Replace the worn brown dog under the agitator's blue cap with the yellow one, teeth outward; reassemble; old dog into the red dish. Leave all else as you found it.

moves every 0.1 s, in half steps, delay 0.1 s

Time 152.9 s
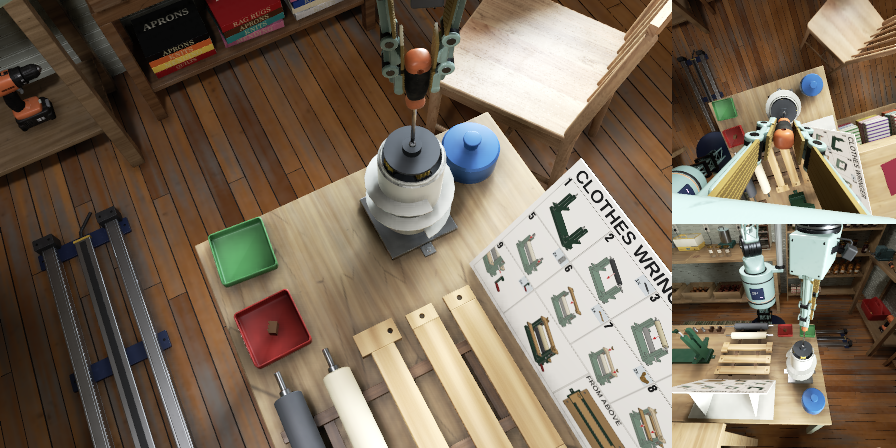C565 R515648370500600500599500515031e440531286

R500500500500420500500
R502500499500420500500
R502500499500420500500
R500500500500420500500
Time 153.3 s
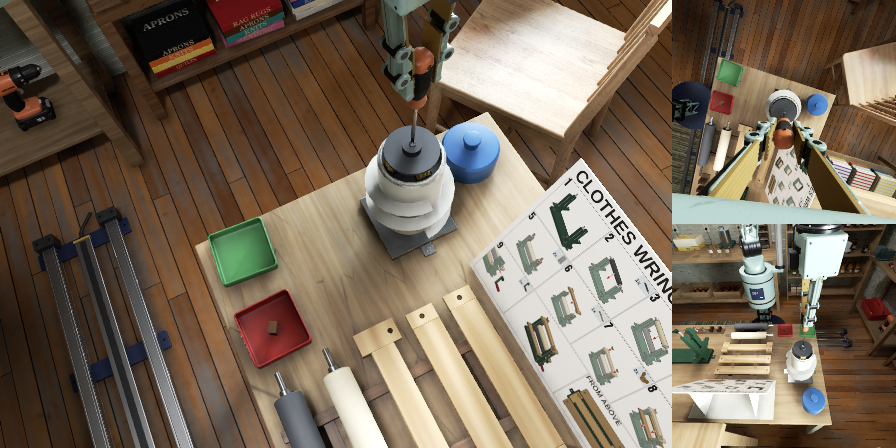C565 R516648370500600500572500569031e440531286

R498500501498420501500
R500498500498420501500
R501500502500420500500
R501500502500420500500
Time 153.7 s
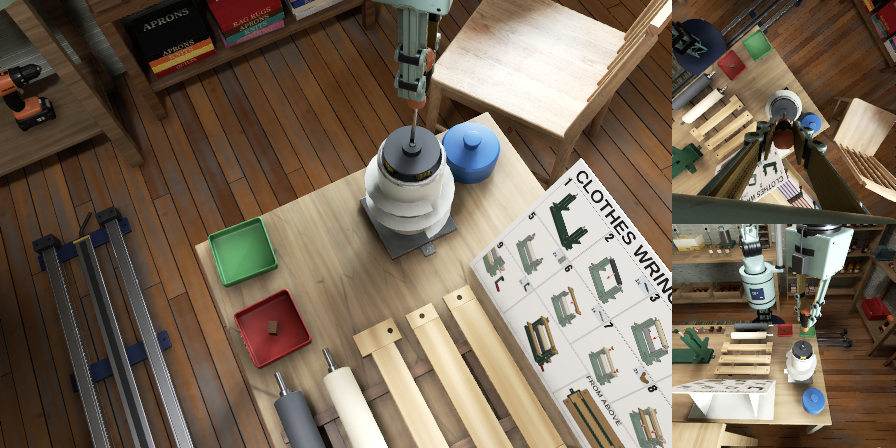C565 R515648370500600500519500598031e440531286

R501500502500420500500
R500500500500418500500
R500500500500418500500
R500500500500420500500
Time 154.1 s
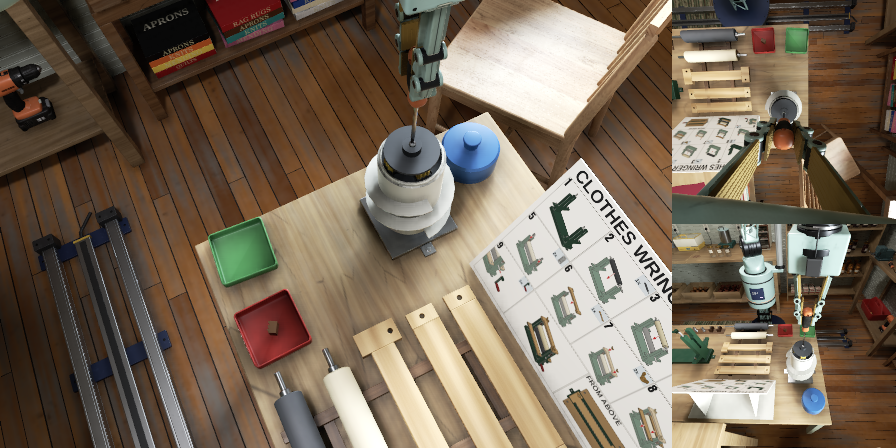C565 R516648371500600500459500591031e440531286

R498500501500420500500
R498498501500420500500
R500498500500420500500
R500500500500420500500
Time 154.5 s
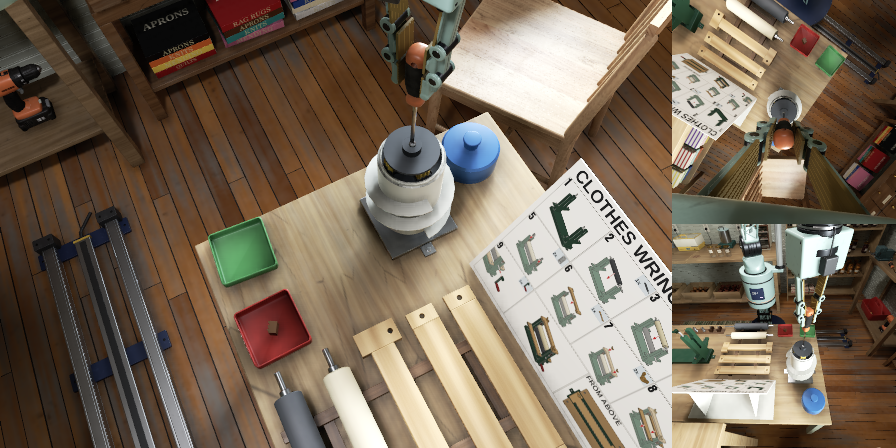C565 R515648371500600500418500557031e440531286

R500500500500420500500
R500500500500418500500
R500500500500420500500
R500500500500420500500
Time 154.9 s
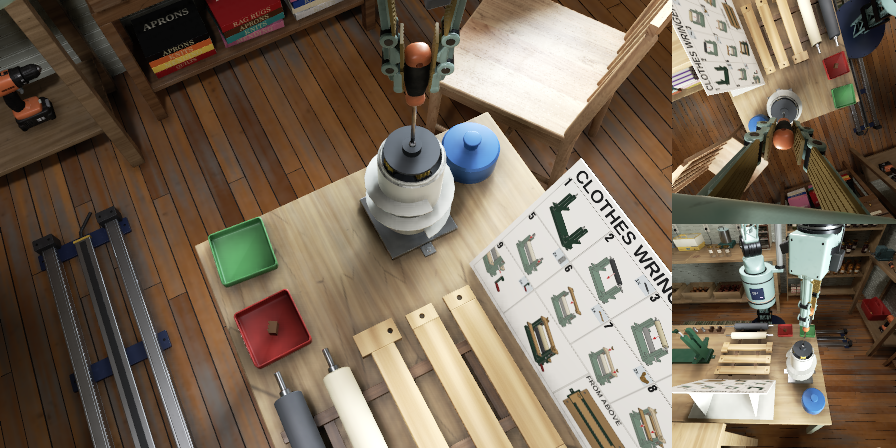C565 R515649371500600500400500491031e440531286

R499498498500420500500
R499500498500420500500
R498500501500420500500
R500500500500420500500
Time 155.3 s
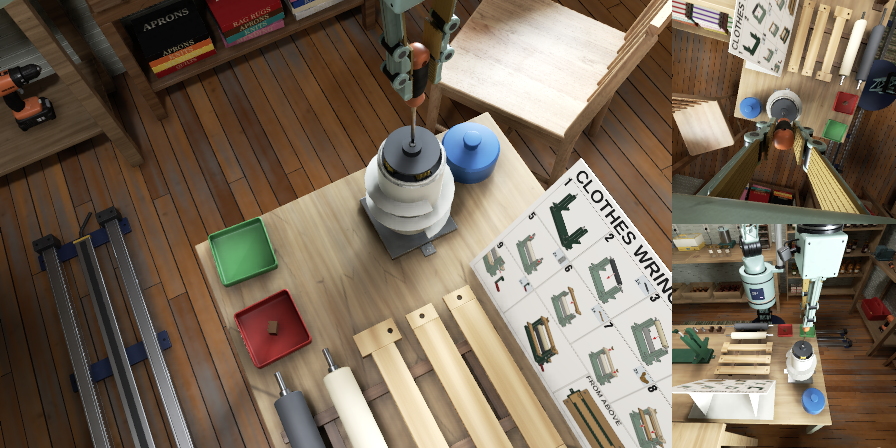C565 R515648370500600500419500441031e440531286

R500500500500430500500
R500508500500460500500
R500512500
R500510500
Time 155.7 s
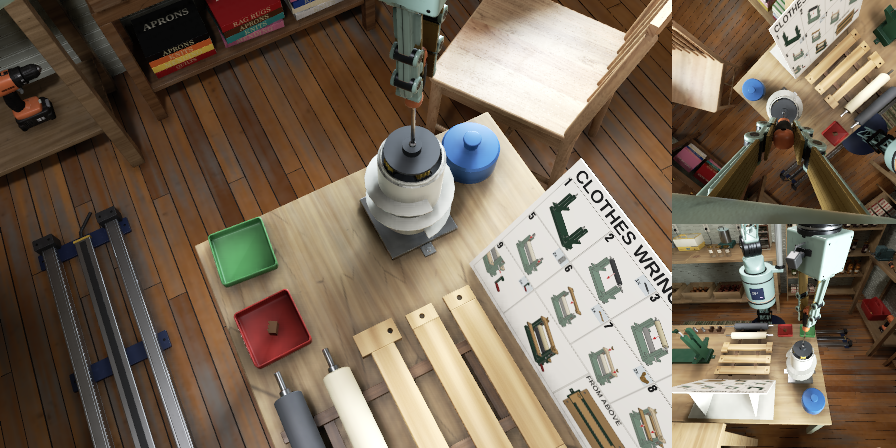C565 R515649371500600500456500410031e440531286

R500506500500500500500
hold
hold
R500506500500534500500
R500506500500570500500
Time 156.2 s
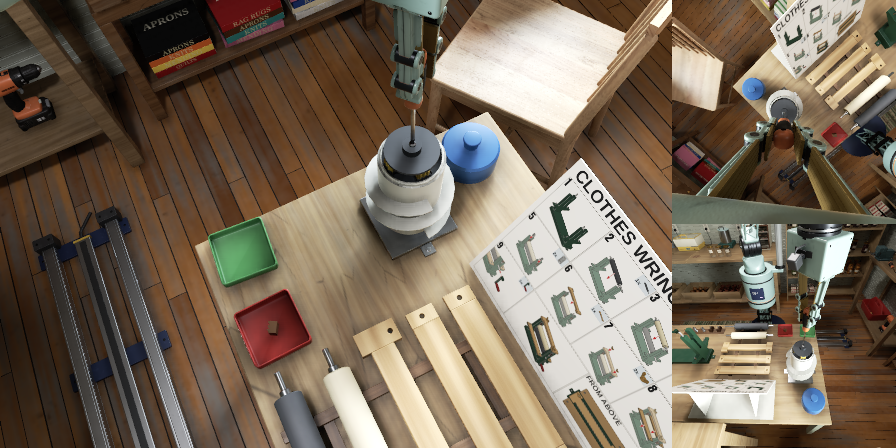C565 R515649371500600500453500412031e440531286

R500506500500582500500
R500506500500582500500
R500506500500582500500
R500506500500582500500
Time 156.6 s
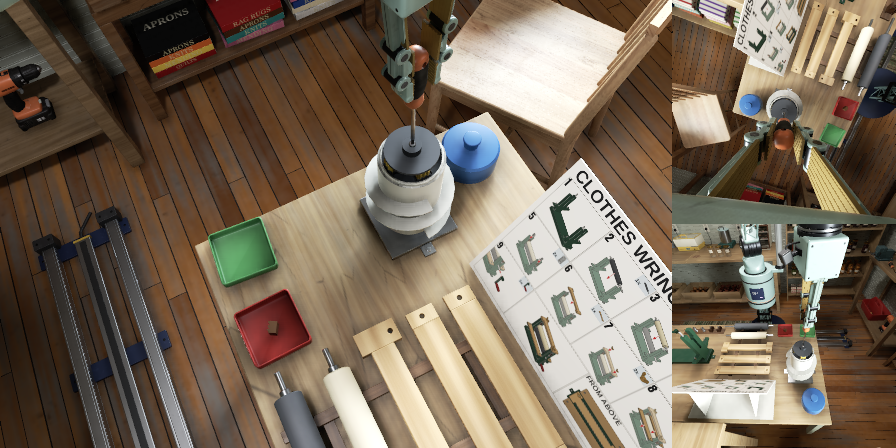C565 R515650371500600500411500453031e440531286

R500506500500584500500
R500506500500584500500
R500506500500582500500
R500506500500582500500
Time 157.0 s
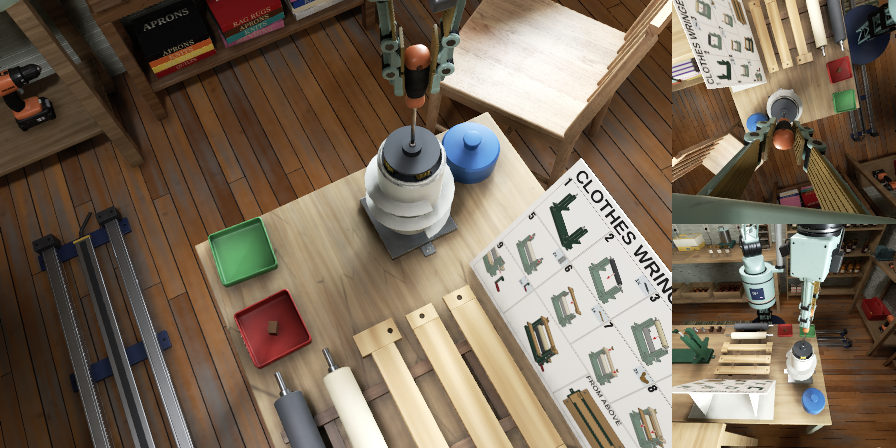C565 R515650371500600500401500514031e440531286

R500506500500582500500
R500506500500582500500
R500506500500584500500
R502506499501582502500
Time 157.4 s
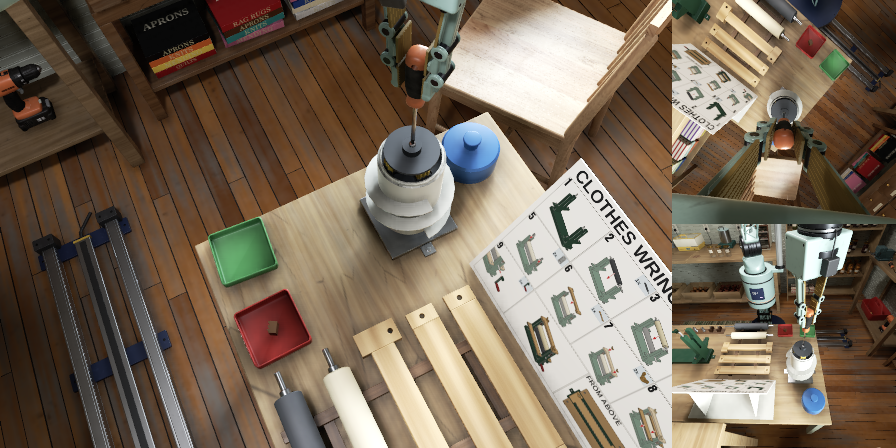C565 R515650371500600500427501568031e440531286

R502506499501582502500
R500506500500584500500
R498506501500584500500
R500506500500584500500
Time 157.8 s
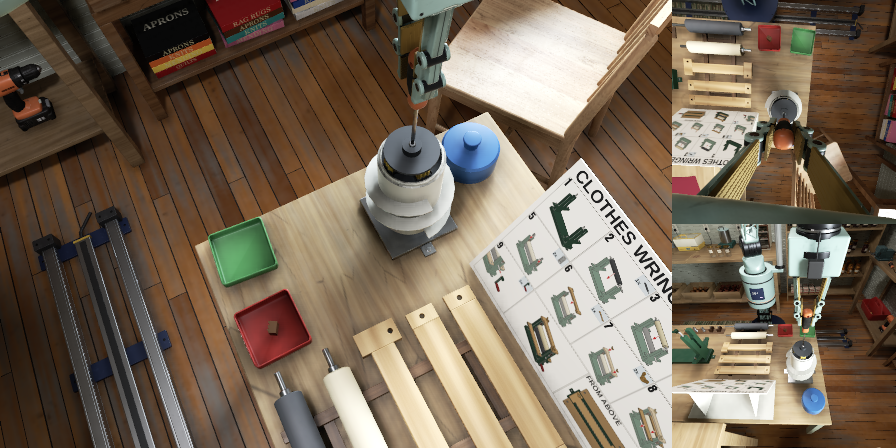C565 R516650371500600500479500598031e440532287

R500508500501584502500
R500508500501574502500
R500508500500554500500
R500508500500538500500
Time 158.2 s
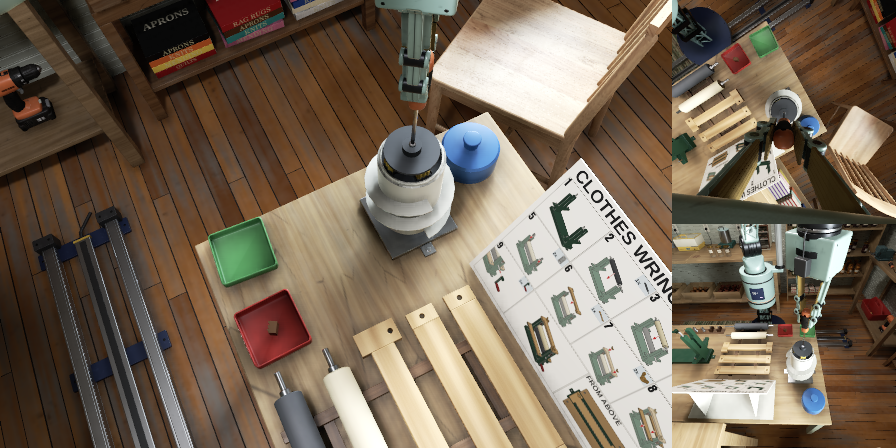C565 R516650371500600500528500596031e440532287

R500500500500496500500
hold
hold
hold
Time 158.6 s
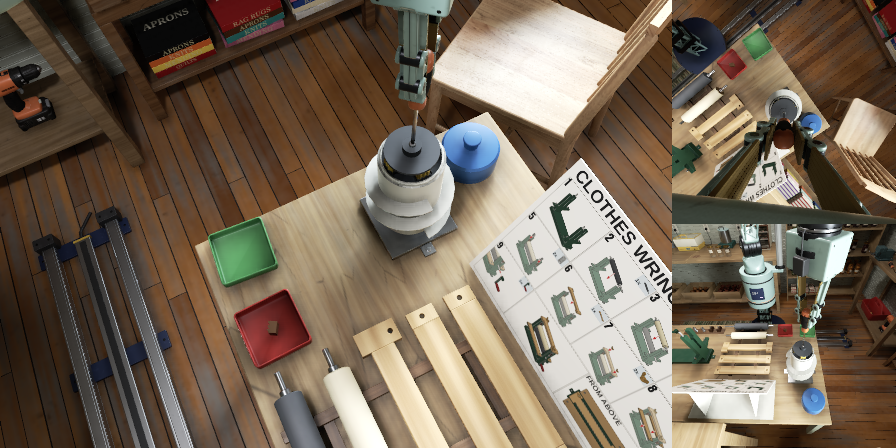C565 R516650371500600500533500594031e440532286

hold
R498478501
R491458499498496501500
R455466491492482501500
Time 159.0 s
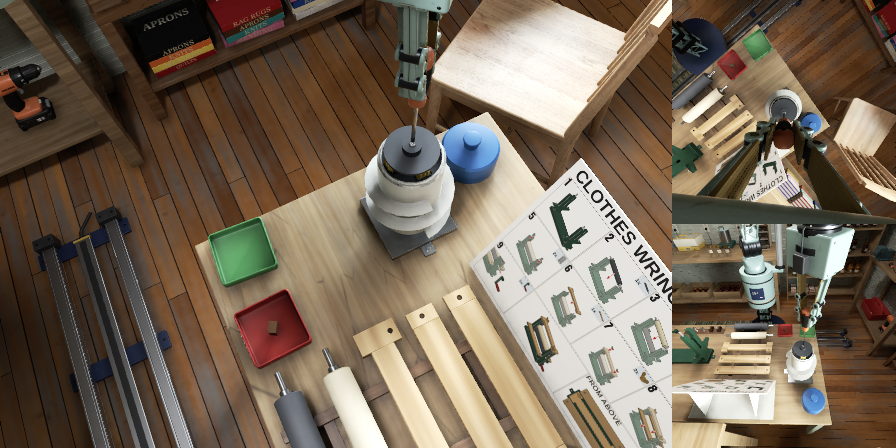C565 R515647371500600499533501594031e440531286

R419496484481466502500
R398520481472450501500
R396534481466440506500
R405544482461438510500
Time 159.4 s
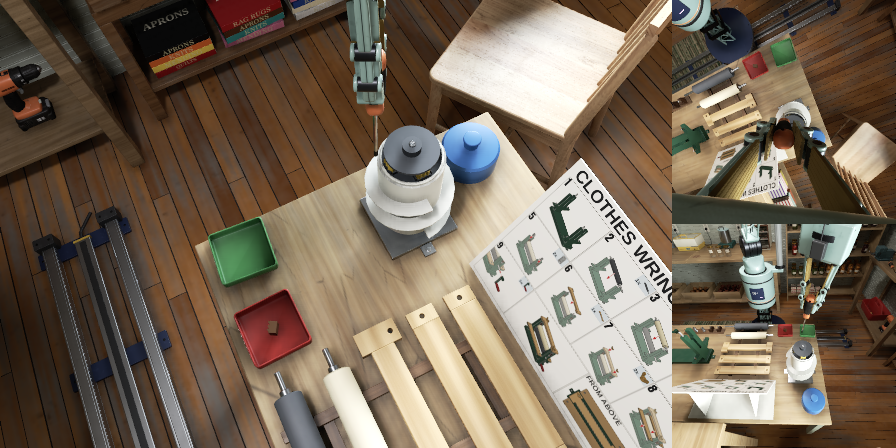C565 R498647367502599486504514599031e431527288

R415552484459438511500
R426560486457438512500
R439566489455438513500
R451572493454440515500
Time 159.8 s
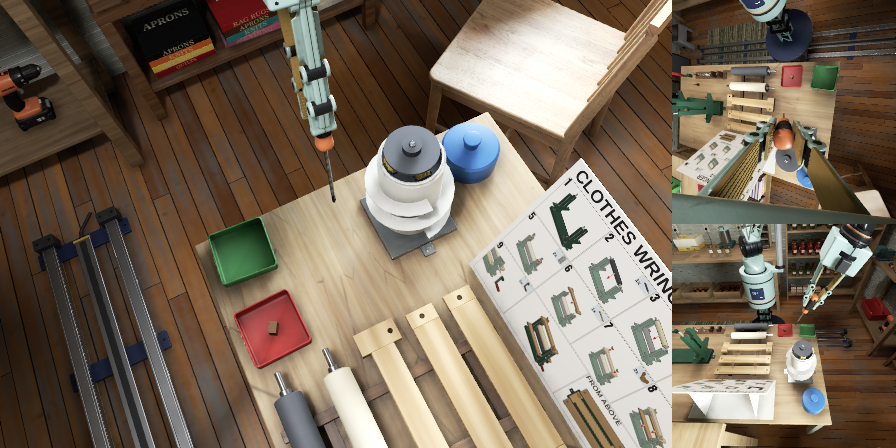C565 R481658364508591460459539582031e422532301

R458578494454442515500
R468580496452446516500
R475582498451448517500
R485588500450448519500
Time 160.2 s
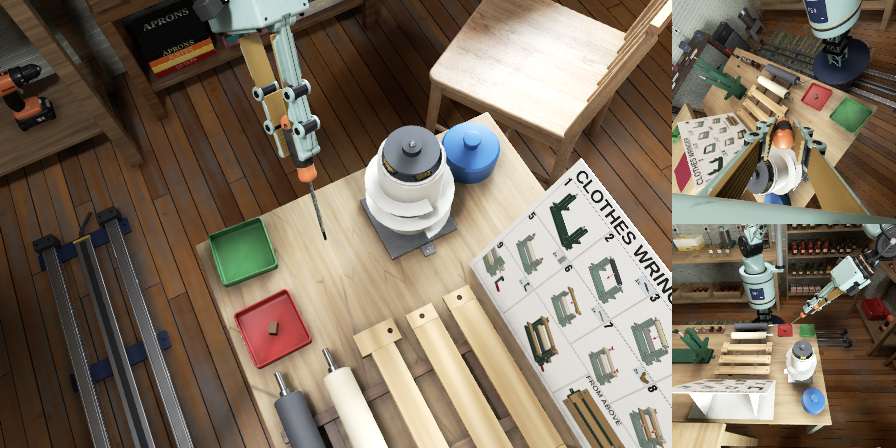C565 R472677363522573435423554534031e416553325

R489590500448450520500
R494592502447454518500
R495592504447458518500
R497592503447462518500
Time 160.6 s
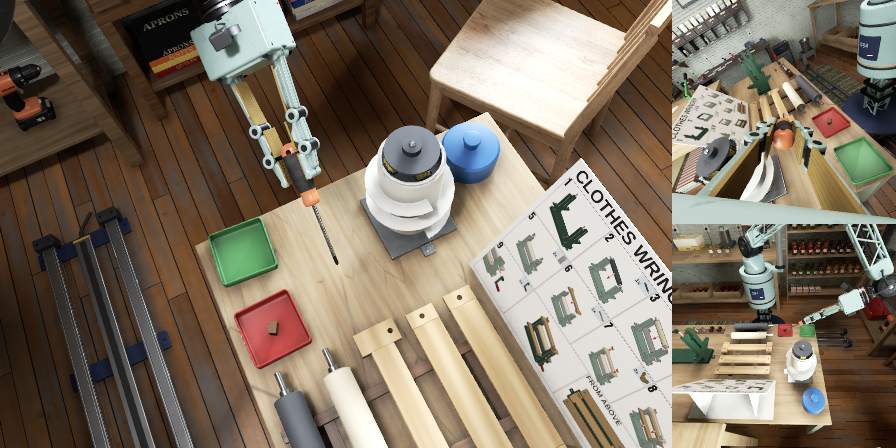C565 R471694363535551422412546491031e413573339

R496592502449464518500
R496594502451468517500
R494596502452472516500
R497600503454474515500
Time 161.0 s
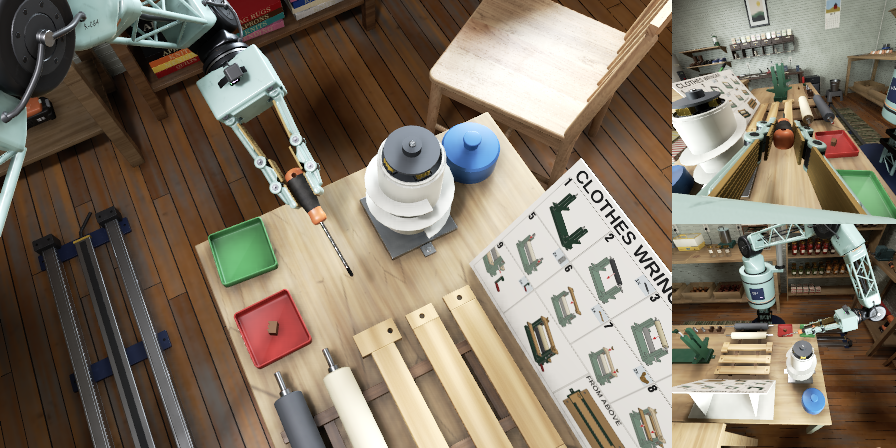C565 R470717364551523417414519453031e407610357

R496606502460478513500
R496610502470484511500
R500604500485490506500
R500588500
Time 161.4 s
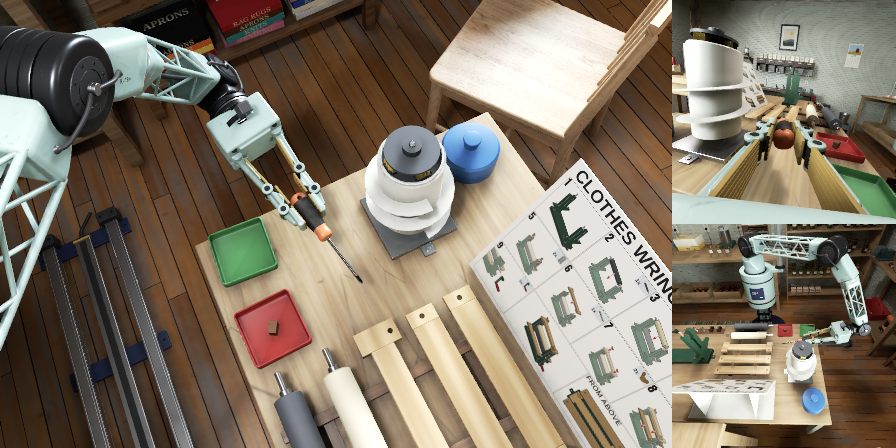C565 R469737364558508419419500442031e404633362

R500566500503498501500
R500546500
R501532497
R500522500
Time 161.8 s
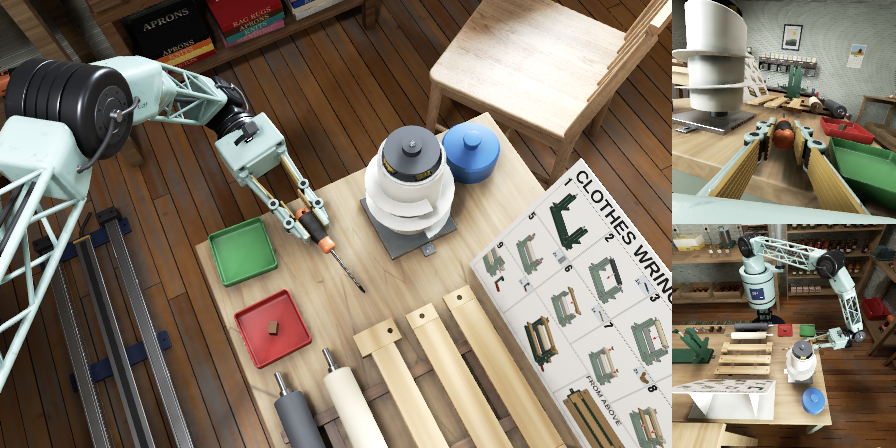C565 R469751364559507420419500441031e403650363

R500512500
R500504500500500500510
R500502500503500501508
hold
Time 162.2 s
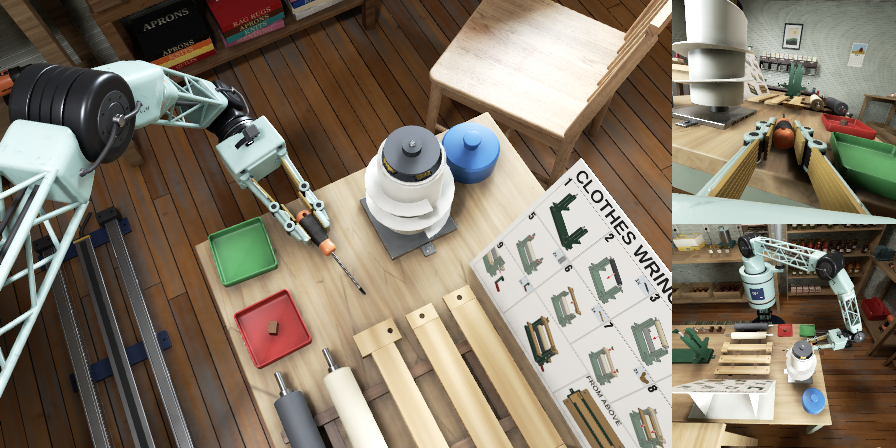C565 R469752364559508420420500441041e403651363

R500500500
hold
hold
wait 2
R500478500
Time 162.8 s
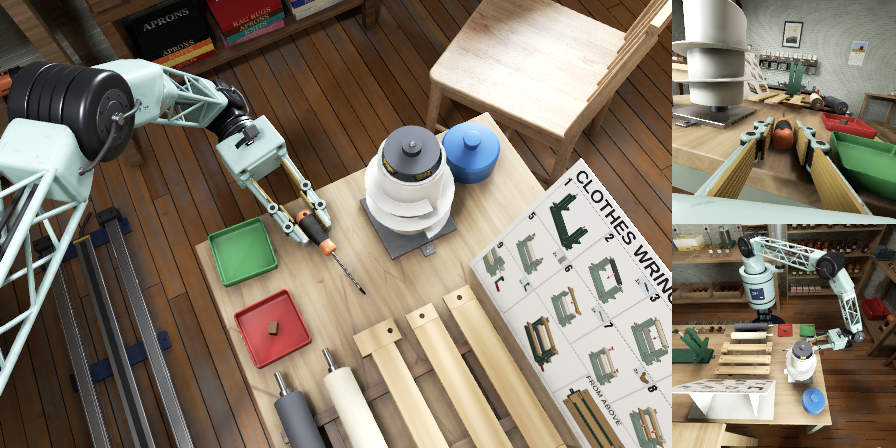C565 R469752364559508420420500441040e403650363

R501454502
R501434513503498503500
R504428531508498508500
R508430564517492519500
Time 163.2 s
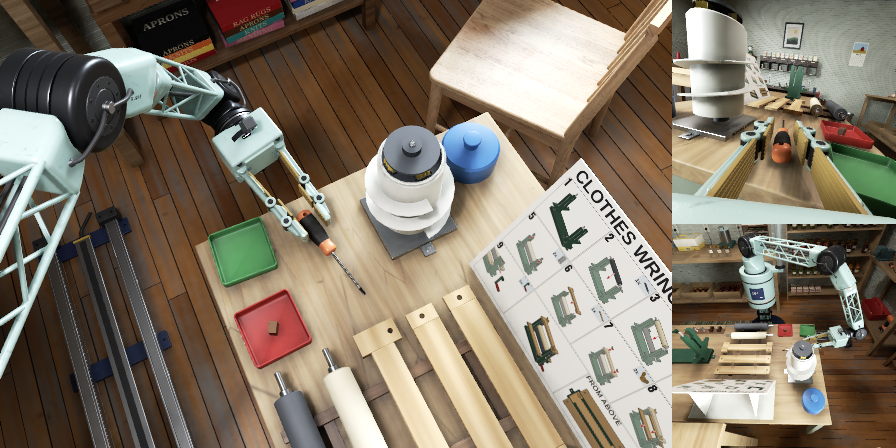C565 R469744365560509421420500440039e403642363

R513438592525486533500
R521442604531480541500
R533448603533474547524
R554454595534470549500
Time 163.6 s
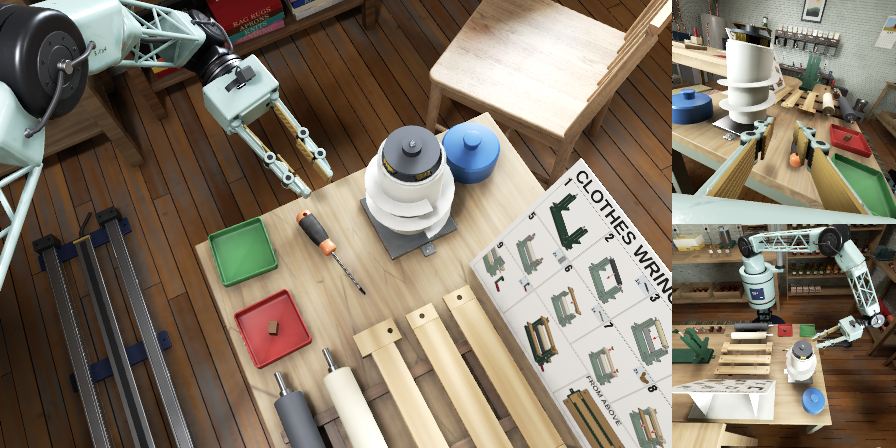C565 R473729386562539432429493430039e402611358

R575458588533468547500
R595466575533466542500
R607474561534466538500
R614480549532468530500
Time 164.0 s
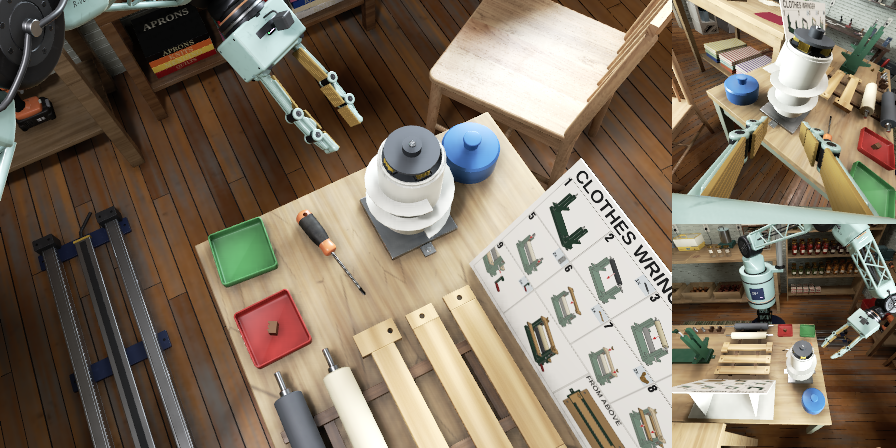C565 R487721402558567454446489416064e411594350

R618484541529472522500
R615492525523480514500
R612500507516488506500
R605510492
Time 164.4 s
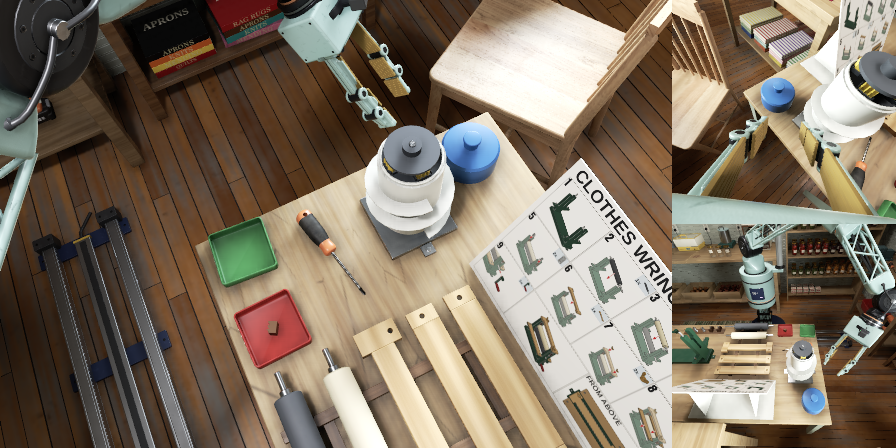C565 R514717410551583478464497407063e431584338

R600514479506496499500
R593518469
R585520466
R568518471
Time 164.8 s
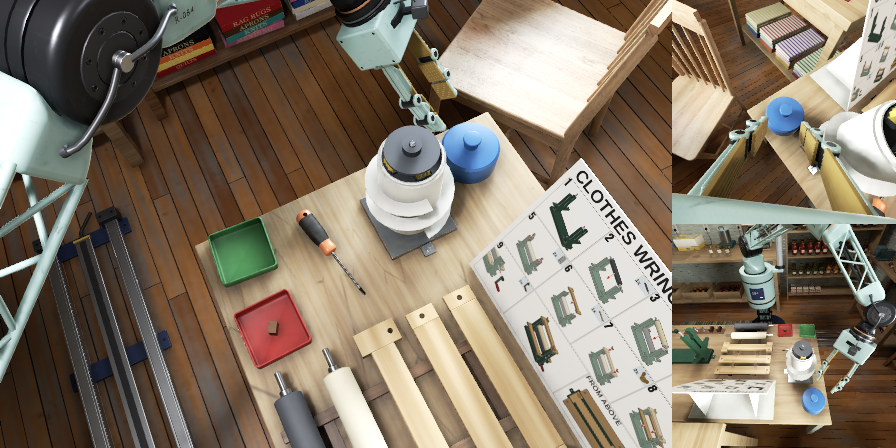C565 R535720406550584481466499406063e443588334

R549514477
R525508487
hold
hold
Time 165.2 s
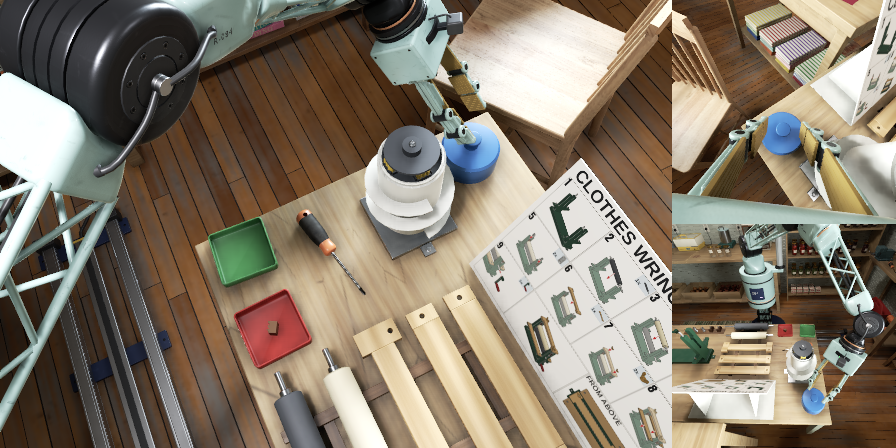C565 R543722402550584482466500406063e447589332

R500500500
R500502500499500498486
R504516498
R506534499
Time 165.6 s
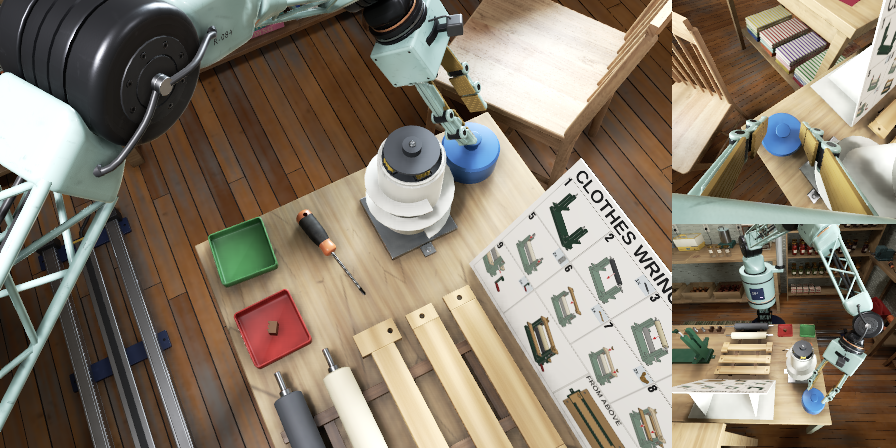C565 R543723402551584482467500406058e447590332

R510546498
R509546496
R507538497
R506530498
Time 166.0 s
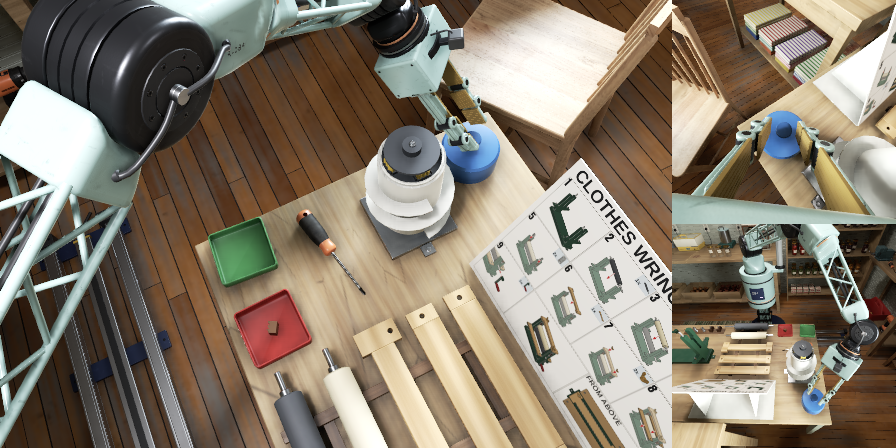C565 R545732401551584481466500406050e449597334

R504516498
hold
hold
R499500503
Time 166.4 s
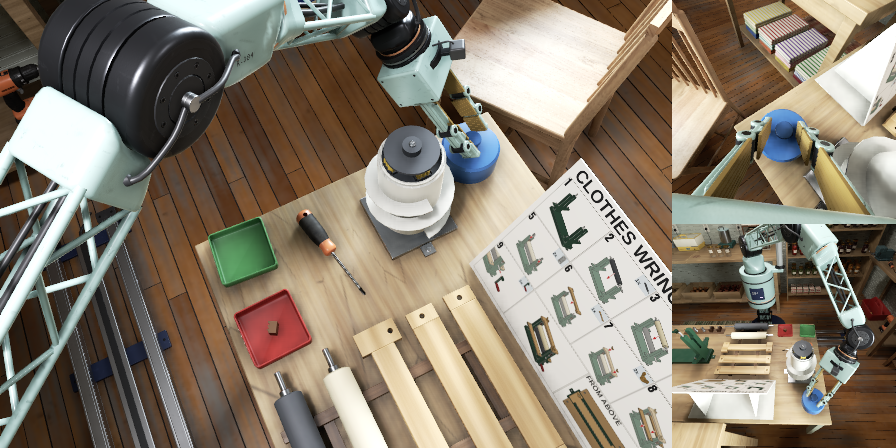C565 R546735401552584481466500406049e450598334

R498502501500500500460
R500500500500500500460
R500500500500500500460
hold
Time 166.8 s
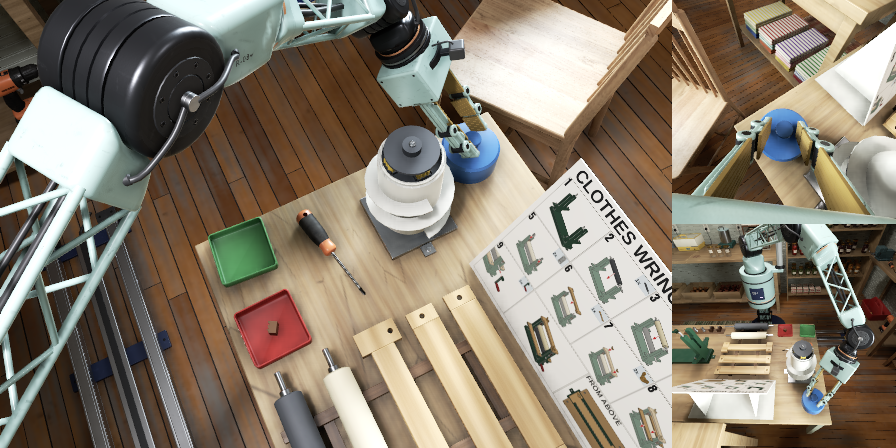C565 R546735401552584482467500406049e450598334

hold
hold
hold
R500500500500500500460
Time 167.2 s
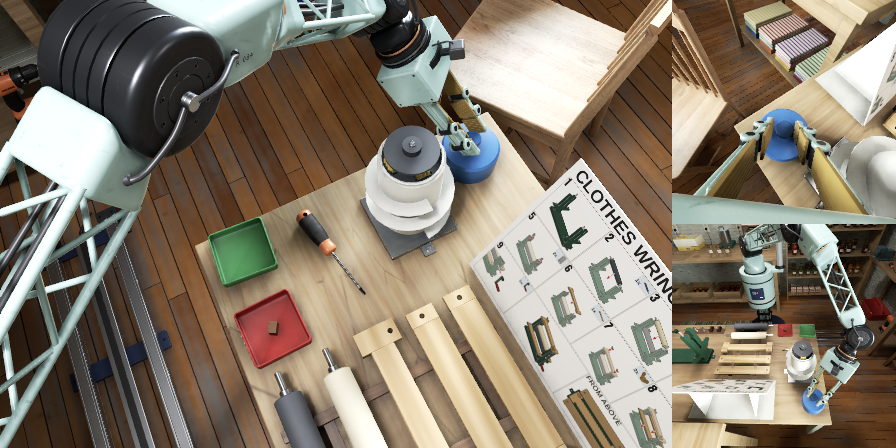C565 R546735401552584481467500406032e450598334

hold
hold
hold
hold
R500482500
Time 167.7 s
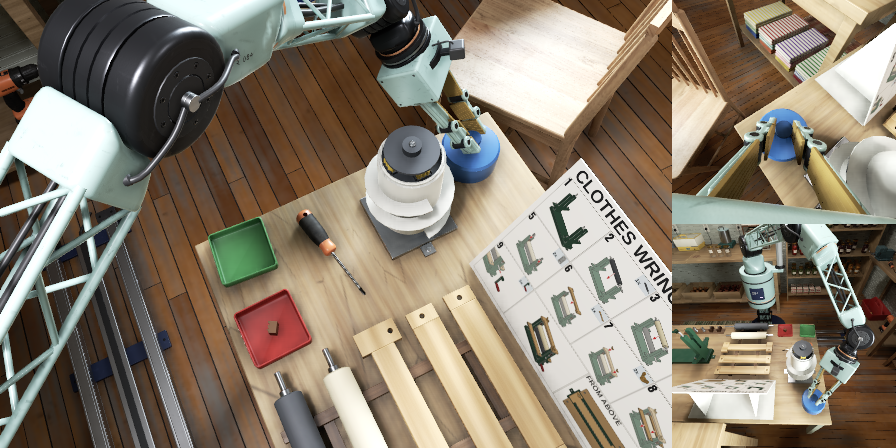C565 R546735401552584481467500406031e450598334

R500460500
R500436500
R500420500
R499402498
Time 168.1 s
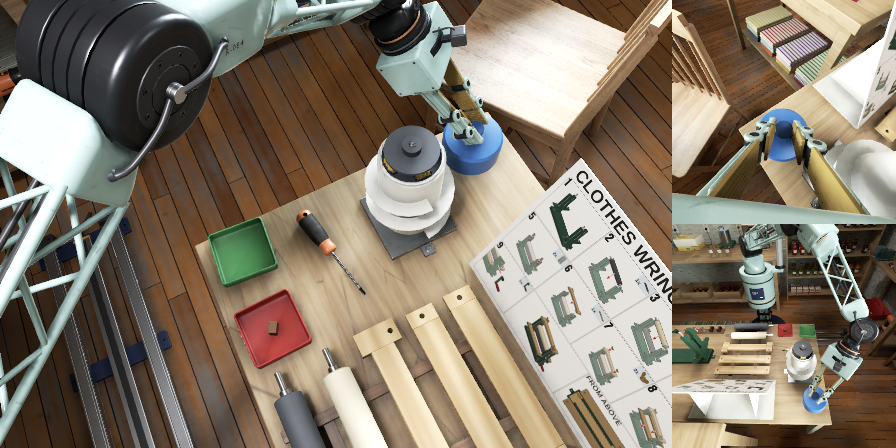C565 R546723401552584482467500406031e448590332

R500386500
R500380500
R502382499
R500382500
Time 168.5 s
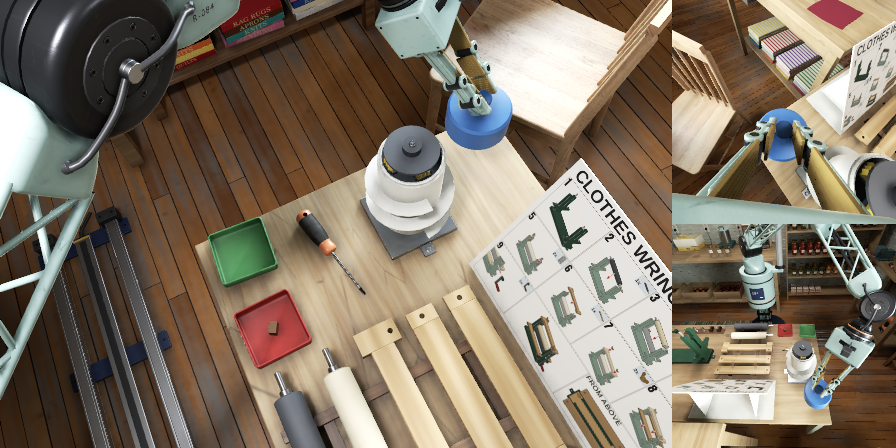C565 R546701401551584482467500406031e445579327

R500380500
R500380500
R496386495500500500500
R480402478500492500500
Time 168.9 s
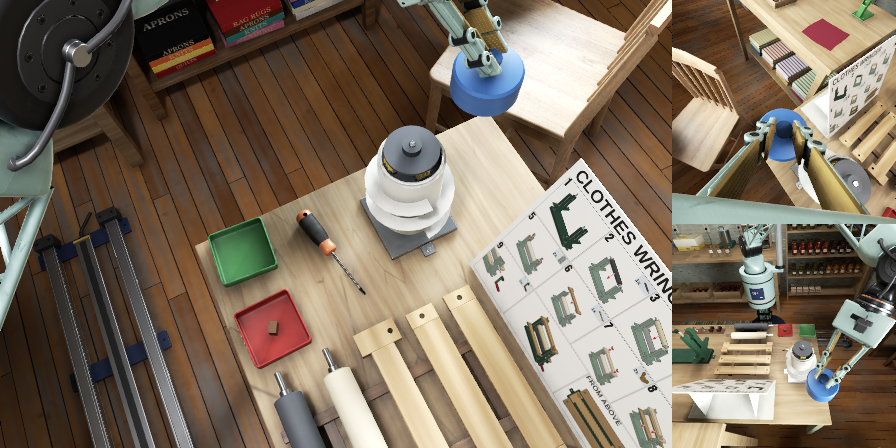C565 R545672401551584482467500406031e441565321

R459422461499486498500
R441452445499480498500
R434480437498478501500
R431496430498478505500
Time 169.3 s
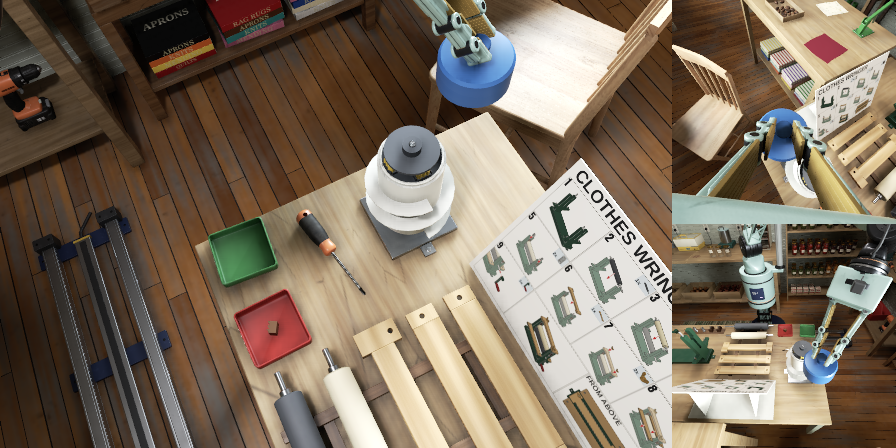C565 R534661390556582491482502402031e430542307

R427498427496476506500
R427502427496476506500
R429508430498478505500
R449524448498486505500
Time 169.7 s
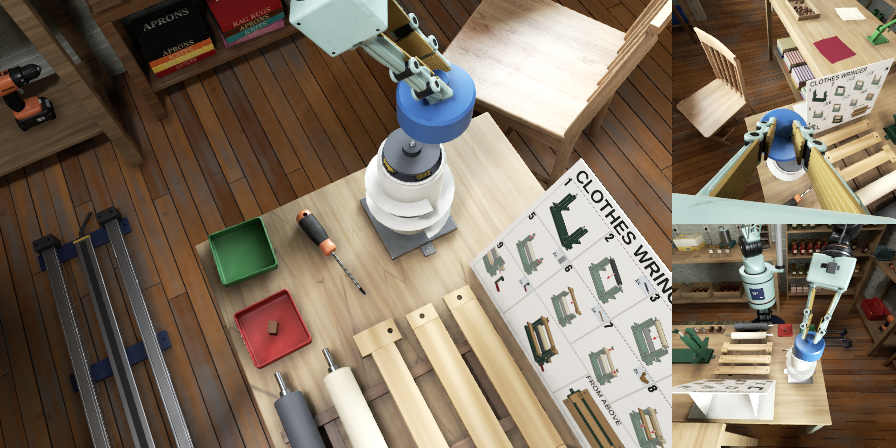C565 R518662375556583502501502400031e420524291

R474544470496492506500
R493556490
R501550497
R500528500
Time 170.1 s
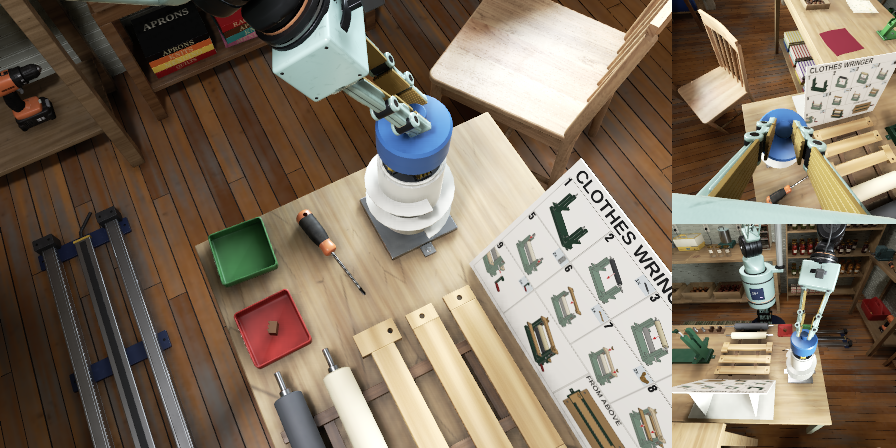C565 R514670370554584503505500400031e420524290

hold
hold
R502508499
R502518499
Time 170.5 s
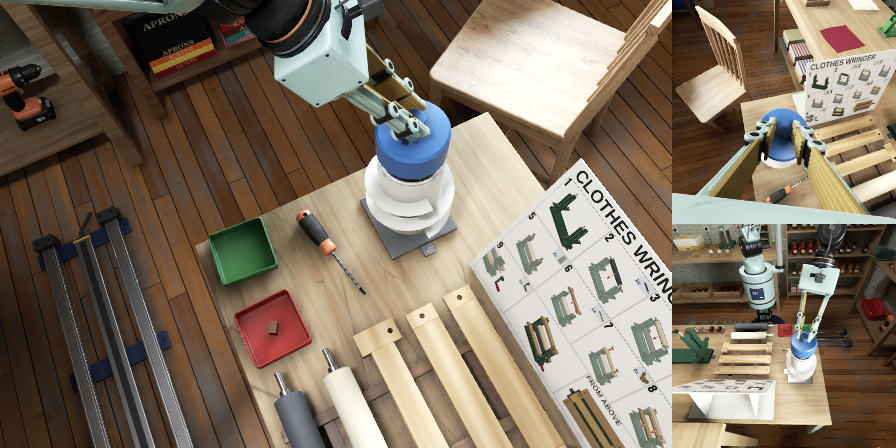C565 R514673370554584502505500400031e421526292

R502522499
R500520500
R500518500
R500516500
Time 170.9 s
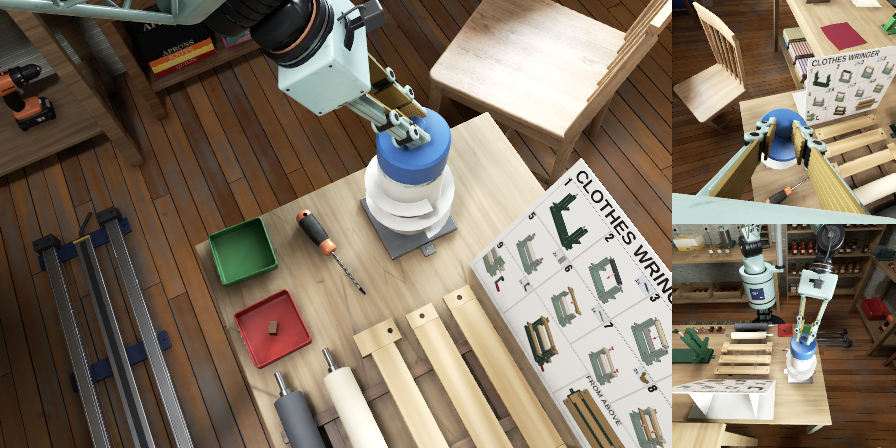C565 R514678370554584502505500400031e422528294

R499514498
R500514500
R500512500
R500514500
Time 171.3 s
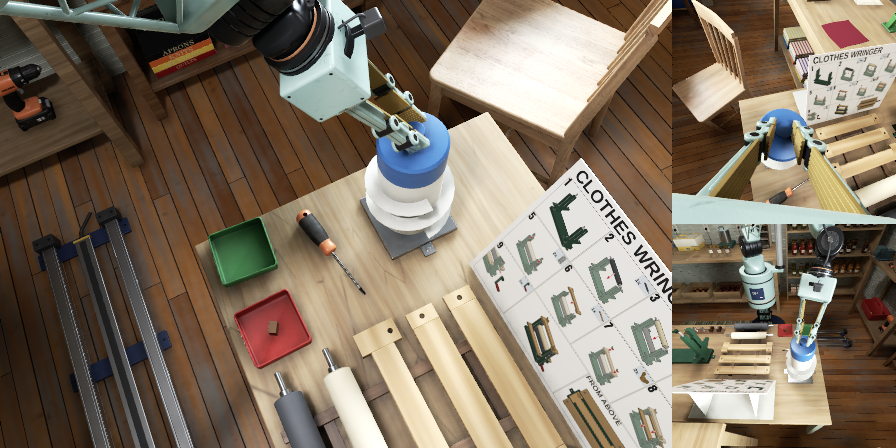C565 R514680370555584502505500400031e423529295

R500518500
R500522500
R502522499
hold
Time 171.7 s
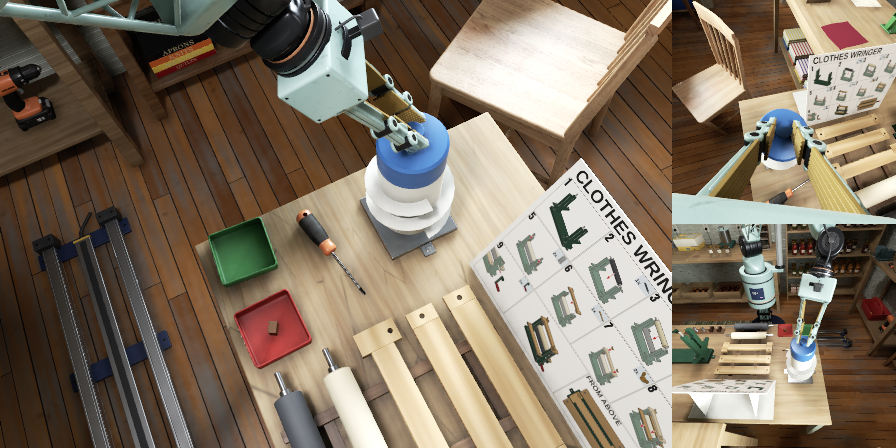C565 R514680370555583503505500400031e423529296

hold
R502512499
R502504499
R502500499
R502496499
hold
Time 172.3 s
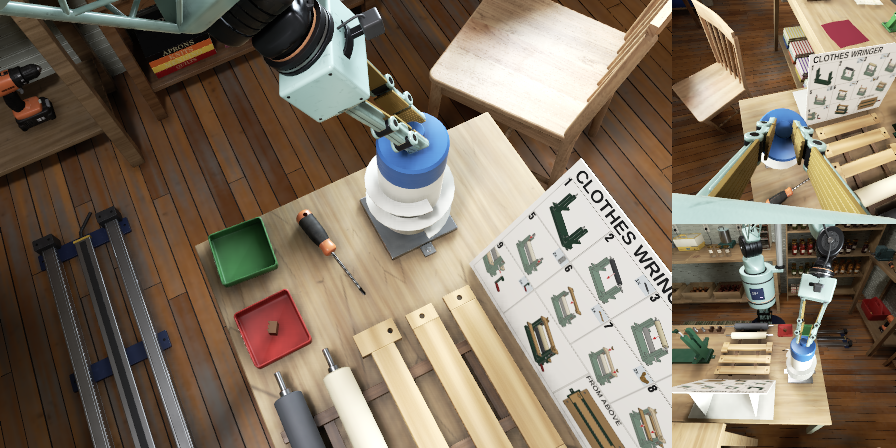C565 R514680370554584502505500400031e423529295

hold
R500498500500500500528
R500500500
hold
R500496500
R496480500
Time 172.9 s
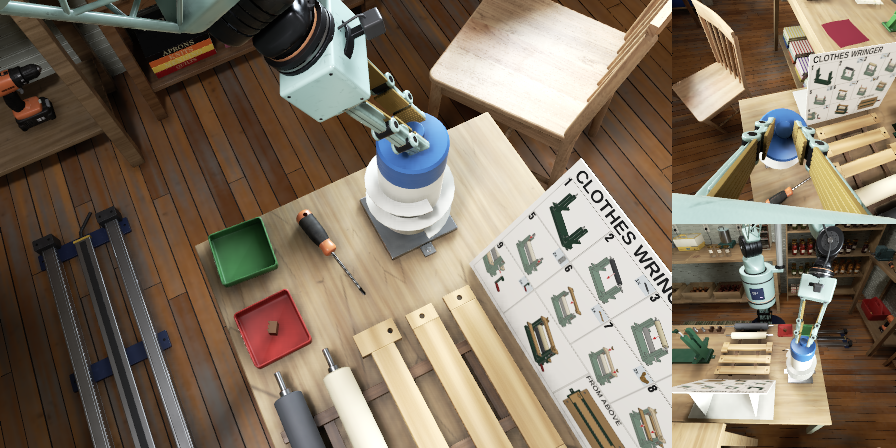C565 R514680370554584502505500400050e423528295

R488460498500500500540
R474446489500500500540
R457442481500500500540
R433452466500500500527
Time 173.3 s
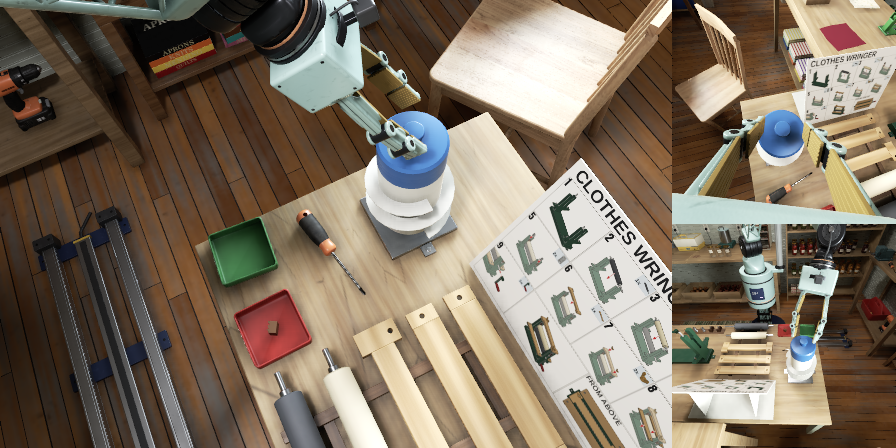C565 R510671369554584503505500400090e417522289

R417466453
R413474450
R420478456
R439484465
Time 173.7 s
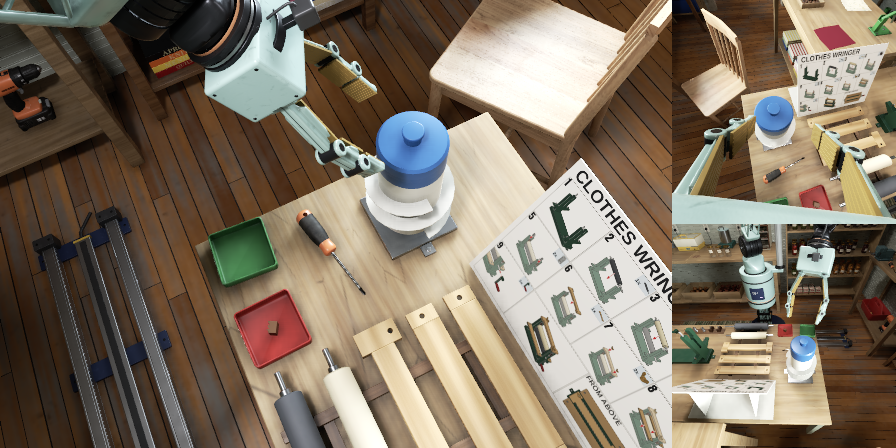C565 R493663359555583504506501400109e405512278

R459490476
R482498488
hold
R500502500
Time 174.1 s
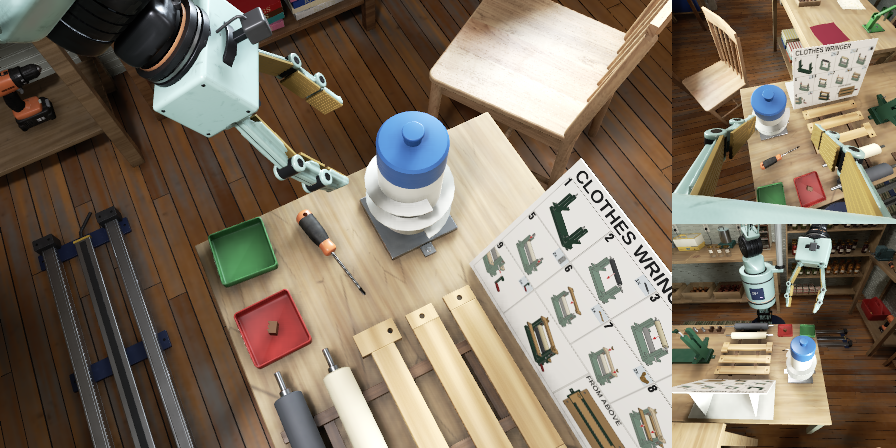C565 R485661355555583503505501400109e402509275

hold
hold
hold
hold
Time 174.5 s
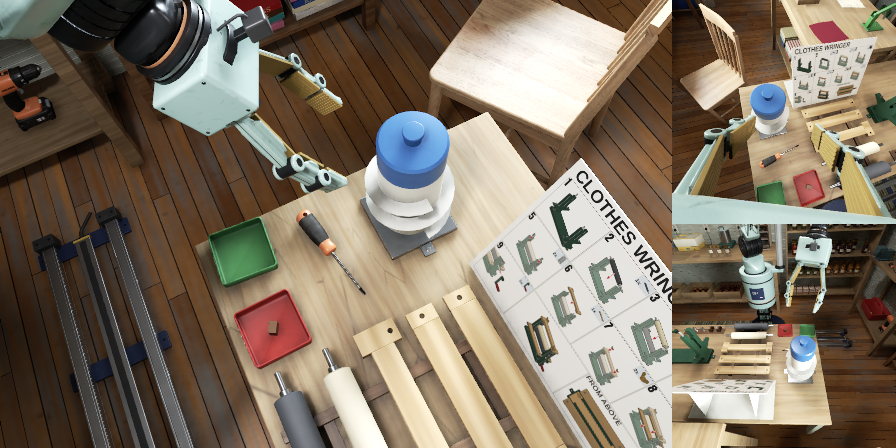C565 R485662355554584503505500400109e402510276

hold
hold
hold
hold
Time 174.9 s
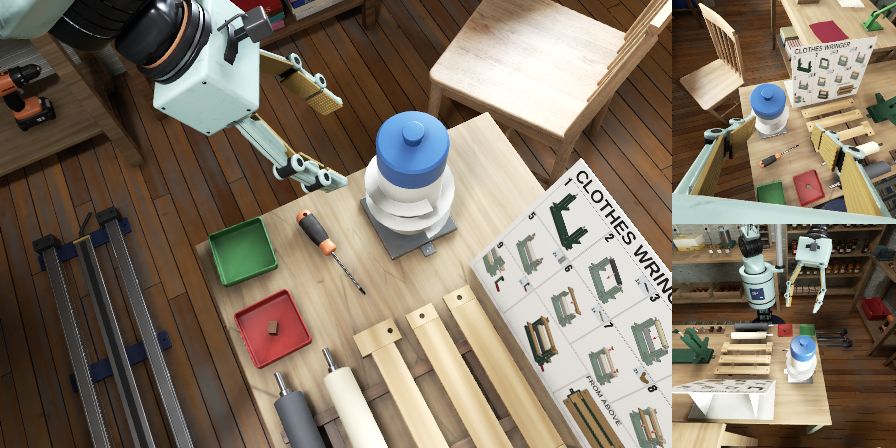C565 R485662355554584503505500400109e402510276

hold
hold
hold
hold
